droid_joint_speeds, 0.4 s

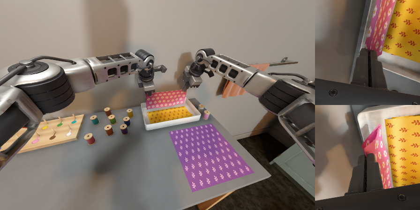R joints 86 34 -74 60 -100 76 -74, 650 -242 135, 36 16 -92, -92 -10 -38, 2. L joints 98 -3 -99 48 -93 70 -32, 626 -36 137, 39 -8 -92, -92 -11 -38, 2. Torso joints 342. Base. Camera 126 -12 430, 79 -11 -60, -14 -99 0

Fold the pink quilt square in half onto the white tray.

[-0.01, 0.01, 0.00, 0.01, 0.00, -0.01, 0.01, 1.00, -0.01, 0.01, -0.01, 0.01, -0.01, -0.01, 0.01, 1.00, 0.000, 0.000, 0.000, 0.000]
